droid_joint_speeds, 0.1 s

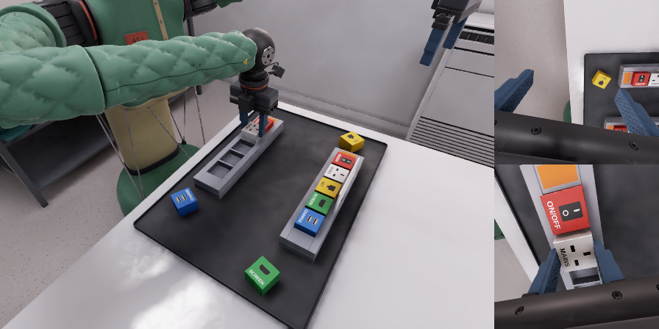R joints 103 29 -100 121 97 -81 -14, 598 17 67, 0 -1 -100, 97 24 0, 44. L joints 114 45 -101 84 106 -97 39, 868 315 268, 0 0 -100, 0 -100 0, 110. Torso joints 445. Camera 1040 -421 538, -52 49 -70, 69 72 -1

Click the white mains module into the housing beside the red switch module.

[-0.03, 0.00, -0.02, 0.00, -0.03, 0.02, 0.01, 0.70, 0.00, 0.00, 0.00, 0.00, 0.00, 0.00, 0.00, 0.00, -0.002]
